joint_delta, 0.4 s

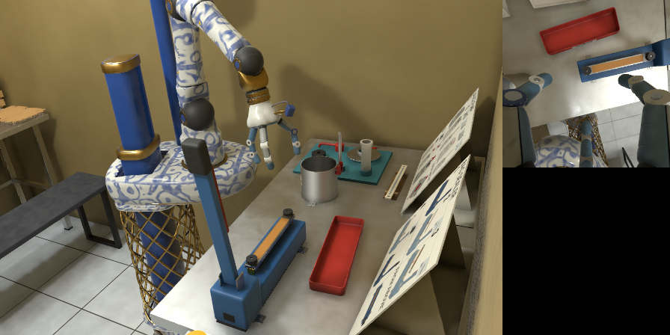R joints 45 -3 0 122 0 44 106, 338 -278 1044, 20 -20 -96, -87 -49 -8, 109, tips 0 -64 147, 53 31 147, -53 31 147. Torso joints 514. Base. Camera 476 -1286 1533, -17 88 -45, 98 15 -10

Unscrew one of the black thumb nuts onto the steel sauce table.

R495589497444499522681472t500511500i485491500m515491500 B500500500
